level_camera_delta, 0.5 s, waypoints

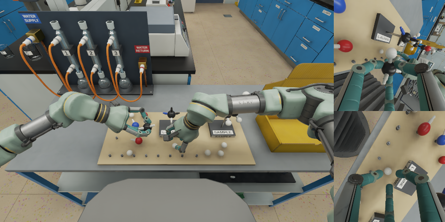R 42 552 330, -26 96 12, -6 -14 99, 34, tips 0 -25 146, 22 13 146, -22 13 146. L -76 475 343, 79 60 12, 33 -58 75, 26, tips 0 19 144, 17 -13 145, -19 -12 145. Base. Head 0 48. Camera 1384, 0 75 66, 100 0 0

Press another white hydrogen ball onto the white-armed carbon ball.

R495541504500500501499t500500501i500499501m500499501 L500500500500500500485t500469479i462522467m538523468 B500500500 E501499
